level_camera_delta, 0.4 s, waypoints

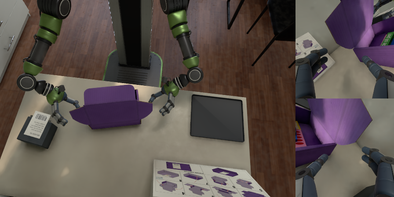R -314 930 305, 63 28 -72, -47 -60 -65, 84, tips 0 -51 146, 12 50 147, -12 50 147. L 58 930 349, -61 8 -79, -60 60 53, 86, tips 0 52 145, 12 -50 147, -12 -50 146. Base. Camera 1034, 2 92 39, 100 -2 0

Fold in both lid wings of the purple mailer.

R500501498500500500501t500500500i500500500m500500500 L497502499500500500500t500500500i500500500m500500500
